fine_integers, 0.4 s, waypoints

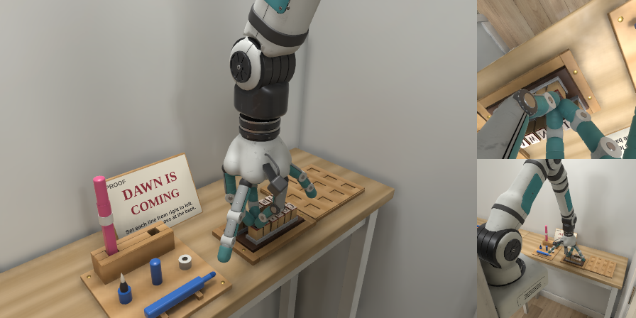R 549 92 56, 1 0 -100, 94 34 1, 1, tips 0 -8 147, 112 -36 129, 6 6 147, -6 5 146, -109 -36 131. Base. Camera 118 361 420, 78 -43 -45, -47 -88 1
54913,9201,5643,18078,25637,48,52,0,-817,14670,11204,-3628,12936,615,623,14687,-615,488,14643,-10912,-3566,13089,0,0,0

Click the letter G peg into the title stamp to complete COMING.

54668,9113,4491,18075,25680,-16,27,0,-786,14640,11150,-3608,12937,-300,490,14383,-210,980,14632,-11070,-3613,12939,6,-2,0
